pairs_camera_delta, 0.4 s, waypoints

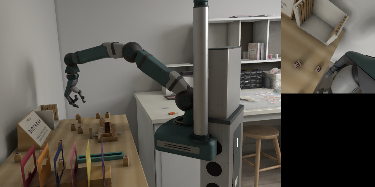R -328 53 1366, 62 77 12, -78 60 17, 19, tips 16 23 125, 15 70 125, 6 44 74. Base. Camera 1204, -4 -98 -19

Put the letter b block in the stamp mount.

position x=-19 y=+16 z=-9 rotation rx=-0.5 ry=-2.0 rz=-1.2 grip=+1 thumb thumb_x=+0 thumb_y=+0 thumb_z=+0 index index_x=+0 index_y=+0 index_z=+0 middle middle_x=+0 middle_y=+0 middle_z=+0 | base forward=+0 left=+0 turn_left=+0.0
